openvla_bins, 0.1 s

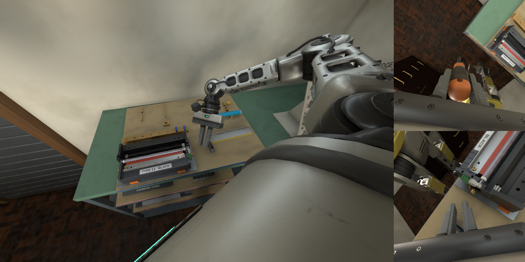R 25 49 513, -19 96 18, -87 -25 43, 13. L -378 77 107, 0 63 78, 79 -48 39, 33. Base. Head -38 51. Camera 502, 0 -63 -78

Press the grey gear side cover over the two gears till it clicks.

131 124 131 129 105 108 29 128 128 128 128 128 128 1 128 128 128 128 128
